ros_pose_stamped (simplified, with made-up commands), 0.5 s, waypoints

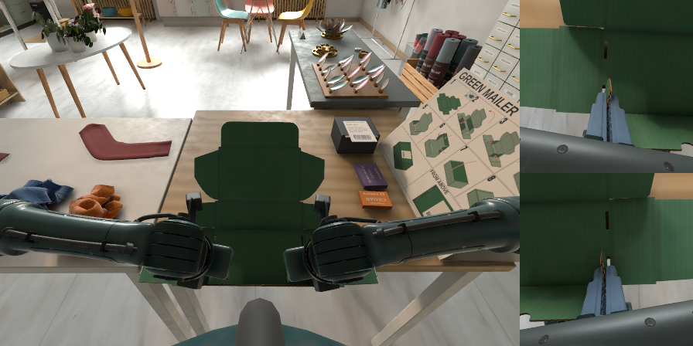R 355 -96 56, 39 1 -92, 17 -98 6, 2. L 358 101 59, 40 0 -92, -17 -98 -7, 2. Base. Head 0 43. Camera 112 0 529, 73 0 -68, 0 -100 0
right_pose: {position: {x: 0.3550, y: -0.0957, z: 0.0556}, orientation: {x: 0.976, y: 0.090, z: 0.198, w: 0.014}}
right_gripper: {position: 0.0024}
left_pose: {position: {x: 0.3585, y: 0.1011, z: 0.0588}, orientation: {x: -0.975, y: 0.088, z: -0.201, w: 0.017}}
left_gripper: {position: 0.0024}
base: {forward: 0.0000, left: 0.0000, turn_left: 0.000}
head: {pan: 0.000, tilt: 0.752}

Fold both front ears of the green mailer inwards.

right_pose: {position: {x: 0.3487, y: -0.1192, z: 0.0548}, orientation: {x: 0.950, y: -0.198, z: 0.234, w: -0.051}}
right_gripper: {position: 0.0344}
left_pose: {position: {x: 0.3513, y: 0.1253, z: 0.0580}, orientation: {x: -0.949, y: -0.202, z: -0.236, w: -0.047}}
left_gripper: {position: 0.0344}
